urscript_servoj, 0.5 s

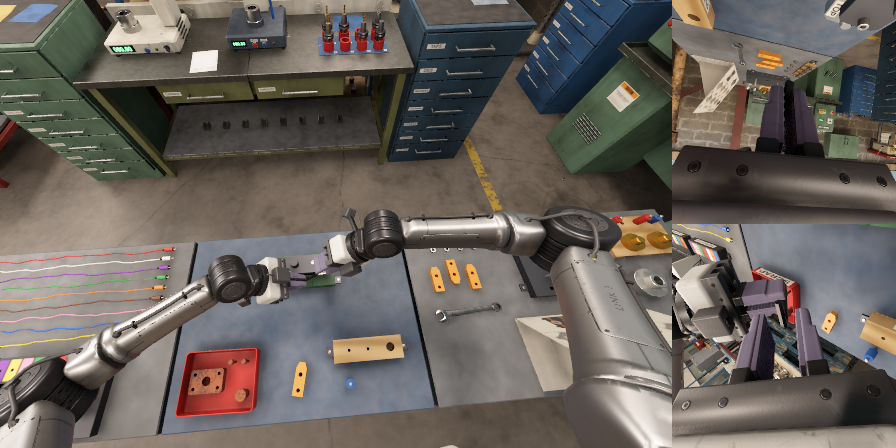R joints 64 40 -88 119 77 -43 73, 407 -20 1130, 0 70 -71, 0 -71 -70, 23. L joints 42 42 -70 116 74 -51 -30, 395 52 1073, 0 -71 -71, 100 0 0, 6. Torso joints 562. Base. Camera 223 -12 1691, 45 -9 -89, -19 -98 0
servoj([1.1234, 0.7066, -1.5437, 2.0700, 1.3513, -0.7440, 1.2778]) # right
rq_move(193) # right
servoj([0.7307, 0.7410, -1.2223, 2.0325, 1.2907, -0.8854, -0.5281]) # left
rq_move(239) # left
set_torso([0.562])
set_base([0.000, 0.000, 0.0000])

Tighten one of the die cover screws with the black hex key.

servoj([1.0858, 0.6403, -1.5571, 2.0177, 1.2877, -0.7293, 1.3041]) # right
servoj([0.7306, 0.7416, -1.2221, 2.0320, 1.2915, -0.8851, -0.5289]) # left
rq_move(254) # left
set_base([0.000, 0.000, -0.0004])
